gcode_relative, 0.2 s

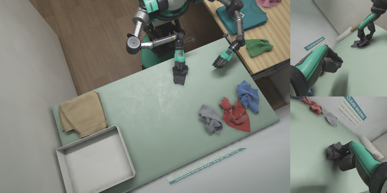R 505 -121 23, 29 -10 -95, 90 -30 30, 7, tips 17 44 118, 21 65 124, 4 68 124, -12 69 121, -28 72 109. L 608 87 77, 19 -53 -82, -28 78 -57, 0, tips 12 -43 123, 22 -50 125, 3 -51 125, -12 -50 122, -27 -53 109. Base. Camera 944 -578 1206, -27 10 -96, 40 92 -2

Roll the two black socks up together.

T1 G91 G1 X1.8 Y-0.3 Z0.2 A-0.2 B-0.5 C0.0 S0.0
T1 M100 (thumb) -0.9 -3.9 3.5
T1 M100 (index) 0.6 -0.1 0.9
T1 M100 (middle) 0.0 -1.3 0.0
T1 M100 (ring) 0.0 -3.7 -0.1
T1 M100 (little) -0.1 -4.6 0.0
